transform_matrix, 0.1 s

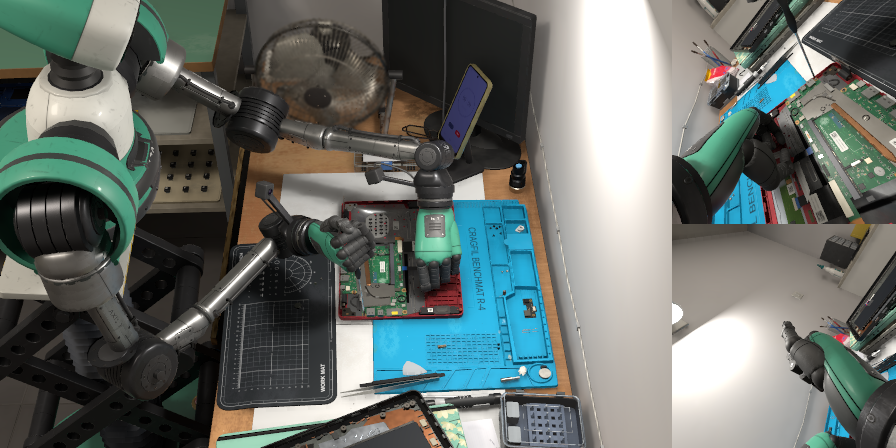R 482 -69 217, 92 5 39, -1 -99 16, 0, tips 54 100 77, 23 46 56, 5 44 53, -12 42 48, -29 41 45. L 555 -10 10, 0 1 -100, 6 100 1, 1, tips 18 -35 106, 18 -59 108, 7 -43 74, -10 -40 65, -21 -39 59. Base. Camera 439 -1183 1246, -2 73 -68, 100 -3 -6
right matrix: -0.393 -0.010 0.920 0.482 0.152 -0.987 0.054 -0.069 0.907 0.161 0.389 0.217; gripper: 0.000; thumb: 0.054 0.100 0.077; index: 0.023 0.046 0.056; middle: 0.005 0.044 0.053; ring: -0.012 0.042 0.048; little: -0.029 0.041 0.045
left matrix: -0.998 0.059 -0.004 0.555 0.059 0.998 0.012 -0.010 0.004 0.012 -1.000 0.010; gripper: 0.001; thumb: 0.018 -0.035 0.106; index: 0.018 -0.059 0.108; middle: 0.007 -0.043 0.074; ring: -0.010 -0.040 0.065; little: -0.021 -0.039 0.059
base: 0.000 0.000 0.000

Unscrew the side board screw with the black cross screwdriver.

right matrix: -0.390 -0.027 0.920 0.483 0.159 -0.987 0.038 -0.070 0.907 0.161 0.389 0.222; thumb: 0.055 0.100 0.077; index: 0.023 0.048 0.055; middle: 0.005 0.047 0.052; ring: -0.012 0.044 0.045; little: -0.029 0.042 0.042
left matrix: -0.998 0.058 -0.008 0.555 0.057 0.998 0.020 -0.009 0.009 0.020 -1.000 0.004; gripper: 0.003; index: 0.016 -0.063 0.111; middle: 0.006 -0.044 0.075; ring: -0.010 -0.040 0.066; little: -0.021 -0.038 0.059
